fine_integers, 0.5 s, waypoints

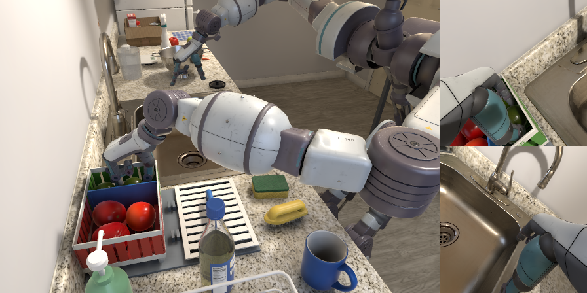R 571 -574 1006, -1 0 -100, 100 0 -1, 84, tips 22 -14 152, 22 127 154, 8 54 93. L 910 2 991, 1 -5 -100, -94 35 -3, 32, tips 23 -22 153, 22 -92 155, 9 -56 78. Base. Camera 933 648 1496, -32 -77 -55, -92 39 -1
57130,-57355,100585,-22175,-22194,131,8383,2151,-1374,15184,2191,12697,15367,847,5402,9295,91046,216,99052,17754,-25658,750,3161,2295,-2195,15319,2163,-9206,15468,879,-5586,7814,0,0,0

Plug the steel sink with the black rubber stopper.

57130,-57351,100586,-22175,-22195,127,8318,2185,-1310,15206,2179,12895,15326,848,5403,9306,90762,265,103559,17682,-25793,691,3018,2195,-2296,15319,2112,-9208,15458,879,-5486,8514,1,0,1
